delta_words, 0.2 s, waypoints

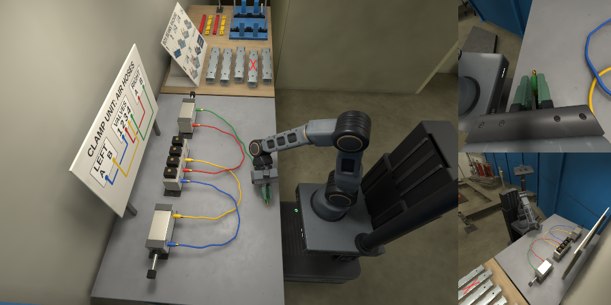R 134 883 400, 11 56 -82, -98 -6 -18, 13. Base. Camera 924, -1 82 57, 100 2 0

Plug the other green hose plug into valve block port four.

R left 10 up 23 away 6 tipaway 3 cw 7 tipleft 6 close 13 B500500500
